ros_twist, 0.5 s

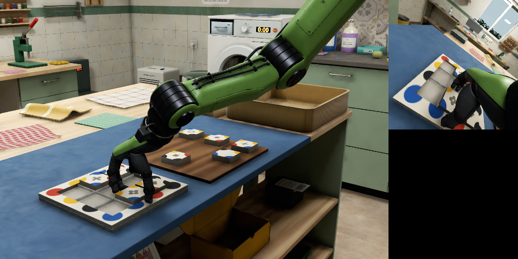R 411 -517 29, -1 0 -100, 12 -99 0, 70, tips 15 2 124, 24 88 126, 7 88 126, -10 40 64. Base. Camera 907 148 411, -68 -67 -29, -70 71 0

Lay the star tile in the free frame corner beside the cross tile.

twist: {linear: {x: -0.020, y: -0.019, z: 0.039}, angular: {x: -0.12, y: -0.03, z: 0.17}}
gripper: {position: 0.067}
thumb: {thumb_x: -0.002, thumb_y: 0.011, thumb_z: 0.000}
index: {index_x: 0.000, index_y: 0.000, index_z: 0.000}
middle: {middle_x: 0.000, middle_y: 0.000, middle_z: 0.000}
ring: {ring_x: 0.000, ring_y: 0.000, ring_z: 0.000}
cmd_vel: {linear: {x: 0.000, y: 0.000}, angular: {z: 0.000}}
